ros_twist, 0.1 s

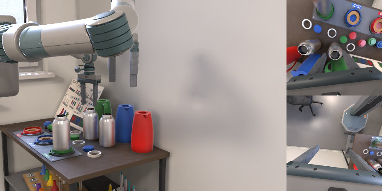R 398 -390 445, 0 0 -100, 0 100 0, 128. L 619 313 211, -1 0 -100, -43 90 0, 68. Base. Camera -243 -1421 626, 57 80 -19, 82 -58 2

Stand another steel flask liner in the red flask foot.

right_twist: {linear: {x: 0.000, y: 0.000, z: 0.000}, angular: {x: 0.00, y: 0.00, z: 0.00}}
right_gripper: {position: 0.128}
left_twist: {linear: {x: 0.015, y: 0.010, z: 0.001}, angular: {x: 0.00, y: 0.00, z: 0.00}}
left_gripper: {position: 0.068}
cmd_vel: {linear: {x: 0.000, y: 0.000}, angular: {z: 0.00}}
